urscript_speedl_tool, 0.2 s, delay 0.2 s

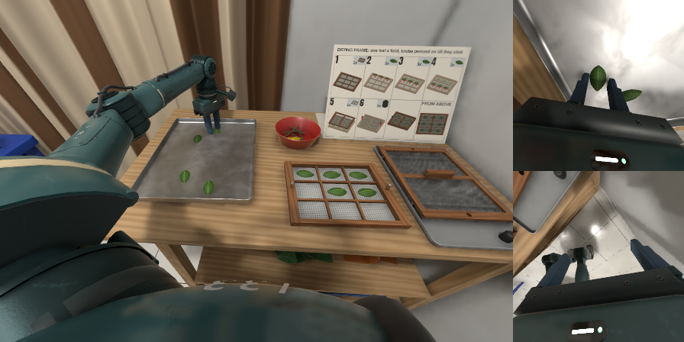R 511 277 58, 0 100 0, 85 0 -53, 110. L -160 386 631, 0 100 0, -48 0 -88, 34. Base. Head 32 44. Camera 406, 0 70 72, 100 0 0

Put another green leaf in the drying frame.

speedl(in_tool([0.000, 0.000, 0.000, 0.00, 0.00, 0.00]), a=5) # right
rq_move(0) # right
speedl(in_tool([0.000, 0.001, 0.022, 0.00, 0.00, 0.01]), a=5) # left
rq_move(161) # left
set_base([0.000, 0.000, 0.00])
set_head([0.00, 0.00])
